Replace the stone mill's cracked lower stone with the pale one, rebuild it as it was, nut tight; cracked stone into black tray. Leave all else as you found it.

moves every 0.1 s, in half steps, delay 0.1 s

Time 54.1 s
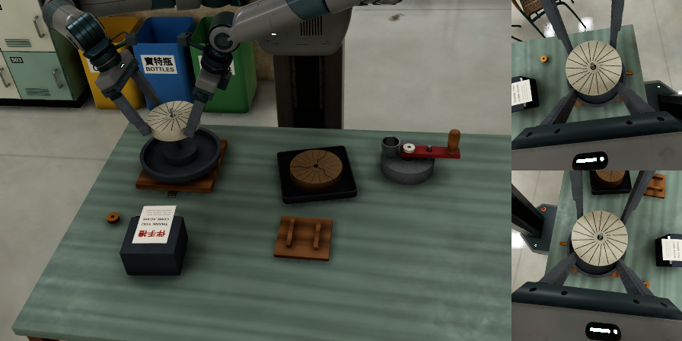C540 R419698550542590491481500402096e354650631 L444698545459591508517499598097e553609538

R526566500 L481562509
R526556502 L481552511
R526542500 L481538509
R524530500 L479526508
R520518500 L483514509
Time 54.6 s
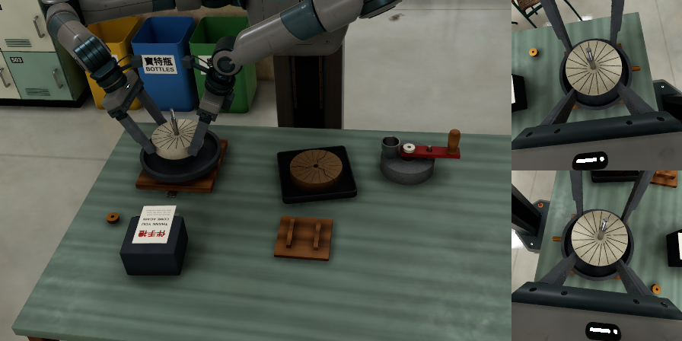C540 R419712550542590492481500402096e354655632 L444712545459591508517499599097e550616536

R514506501 L487504507
R512500503 L492496505
hold
hold
R512498503500498498500
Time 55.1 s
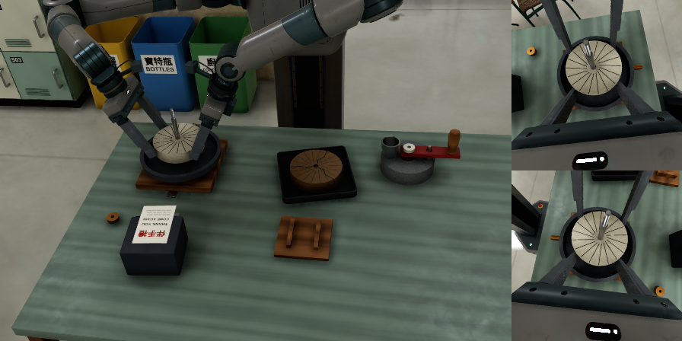C540 R419715549544589491481500402096e354656632 L444715545457590508517499598096e551618535

hold
hold
R508498503500498498505 L492496505500500504505
R506498502 L494496506
R498500504 L502496502
R490496505 L510494501
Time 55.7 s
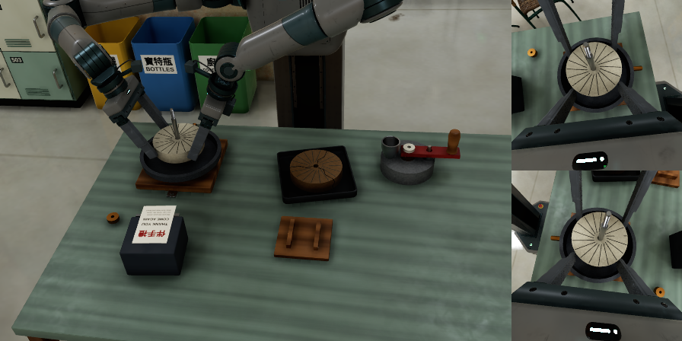C540 R420715549544589492482500402101e354656632 L444714545456589508517500598102e551618535

R486482505 L514482499
R492462503e498486500 L516462499
R504434500e503476492 L520436498e514488501
R522418498e504470480 L532418497e544462507
R561428495 L567430493e572464504
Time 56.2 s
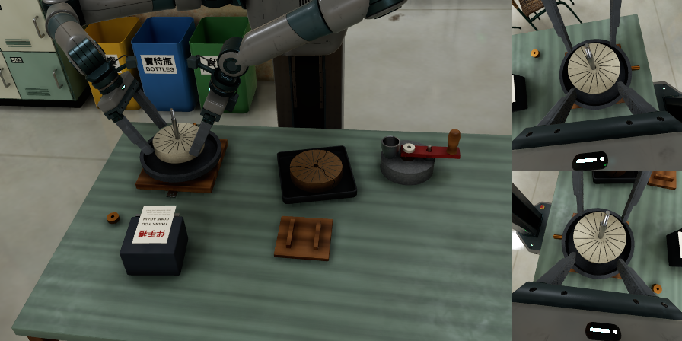C540 R418710550545589492482500402101e353655633 L446710545455589508517500598101e554615535

R597452490 L601452488e600468500
R628476486 L628476486e621484496
R638490483 L638490485e631496496
R640494485 L640496485e632504501
R639494487 L639496487e634506507
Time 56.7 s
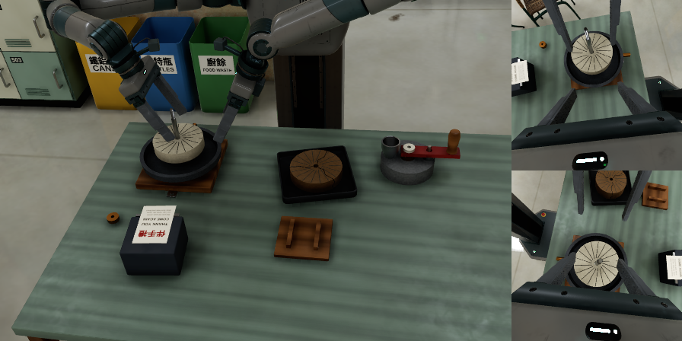C540 R439701547544589492482500402101e358650617 L468700542455589508517500598101e580609536

R639494487 L637494487
R640494485 L639496487
R640496485 L640498485
R642496485e571486389 L640498485e638530531
R642496485e579482392 L640496485e637528541
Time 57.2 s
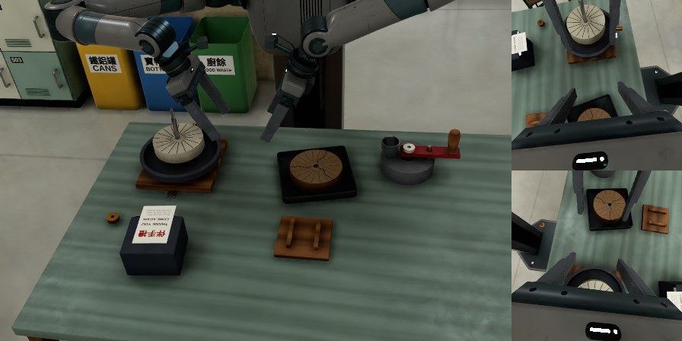C540 R464700544544589492482500402101e367648600 L493700539455589508517500598101e604610539

R640494485 L639496487
R639494487 L639496487
R640494485 L639496487
R640496485e606486406 L638496485e621544566
R638496485e611484413 L638496485e613540573
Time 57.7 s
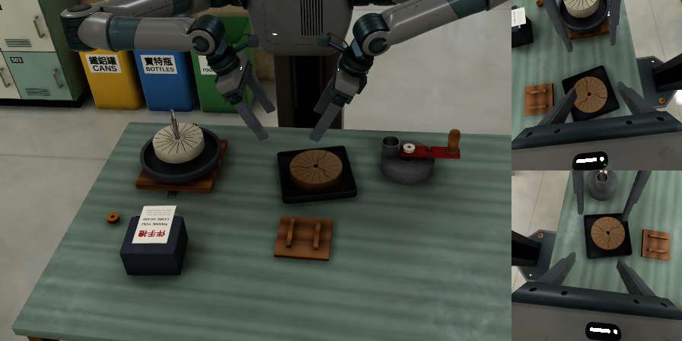C540 R493700541544589492482500402101e385644578 L522699535455589508517500598101e633618549

R638494485e617484419 L637496487
R635496487e622488426 L637498487
R636494485e622488433 L635496487
R637496487 L636496485
R638494485 L636496485
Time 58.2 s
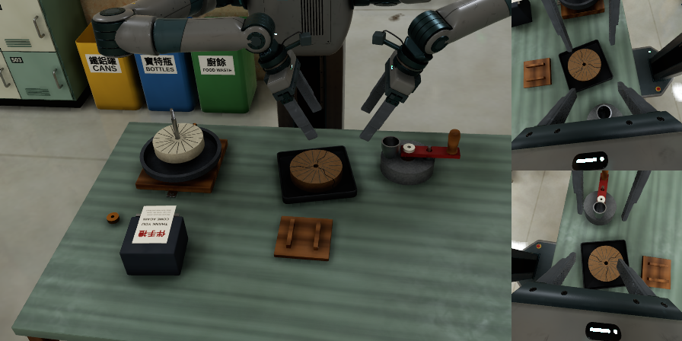C540 R525699537544589492482500402101e415639558 L554699532454589508517500598101e659629570

R635494487 L634496485
R631494486 L631496486
R623494488 L623496488
R601496490 L601496490
R573496494 L573496492e519514534
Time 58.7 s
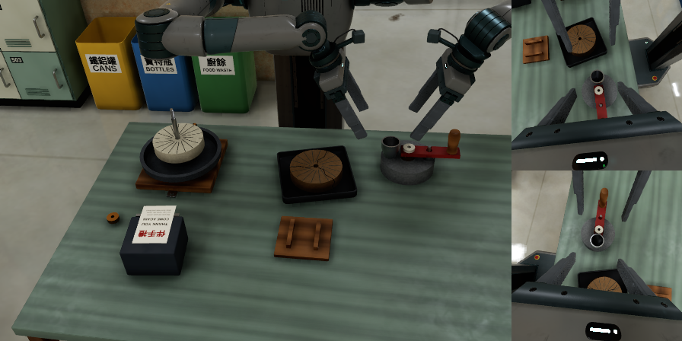C540 R550699534544589492482500402101e436639551 L579698528454589508517500598101e670639583

R540496497 L540496497e509504517
R516496499 L516496499
hold
hold
hold
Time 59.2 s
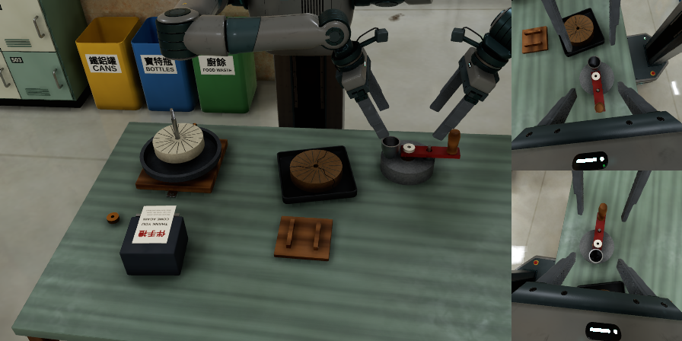C540 R560698532544589492482500402101e446639550 L588698527455589508517500598101e673641588

R500500502500500500493 L500500502500500500493
R498506504 L502504502
R496524504 L504524502500502500500
R494546504 L508546501
R494568504e496538496 L506570500
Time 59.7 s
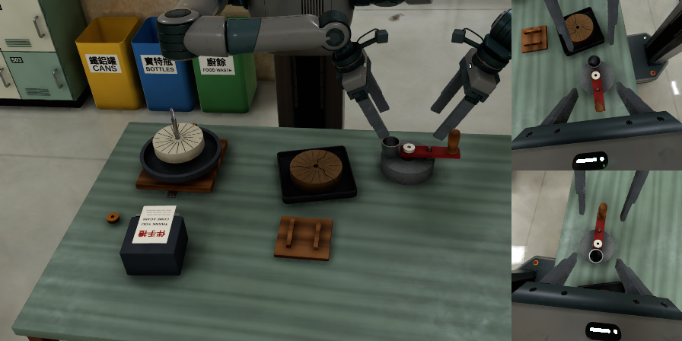C540 R560700532544589492482500402094e446639550 L589699527455589508518500598094e673641588

R496582504 L504582500
R498592502 L500590502
R498592502 L500592504
R498590504 L500588502
R498580504 L498580502
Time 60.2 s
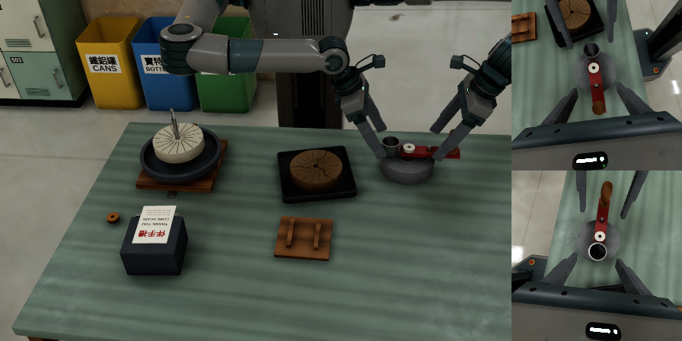C540 R559716532544589492482500402094e445649549 L590716527455589509519500598094e673646587

R502564502 L496562502
R506546500 L490546505
R516524499 L483524507
R522510498 L475510508
R526502498 L471500508
